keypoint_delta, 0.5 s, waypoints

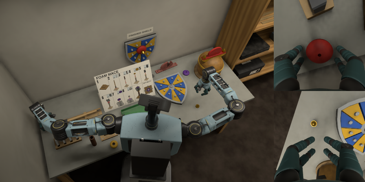R 465 1379 925, 0 100 0, -79 0 61, 22, tips 19 -19 131, 19 19 131, -19 19 131, -19 -19 131. L -650 1489 722, 1 100 0, 1 0 -100, 86, tips 19 51 131, 19 -51 131, -19 -51 131, -19 51 131. Base. Camera 1515, 0 83 56, 100 0 0

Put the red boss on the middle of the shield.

R500500500496500502503500497t500500500i500500500m500500500r500500500 L500511500499500504499500495t500498500i500502500m500502500r500498500 B500500500
